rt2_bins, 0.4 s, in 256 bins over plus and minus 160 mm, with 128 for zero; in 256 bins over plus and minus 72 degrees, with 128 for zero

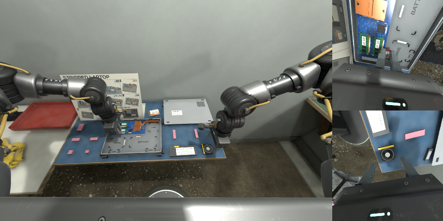R 374 -232 89, 1 0 -100, 100 5 1, 68. L 453 267 72, 0 0 -100, -100 -5 0, 14. Base. Head 0 50. Camera 127 0 642, 64 0 -77, 0 -100 0

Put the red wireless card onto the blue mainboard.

0 128 128 128 128 128 128 96 149 95 115 128 128 127 236 128 128 128 128 128
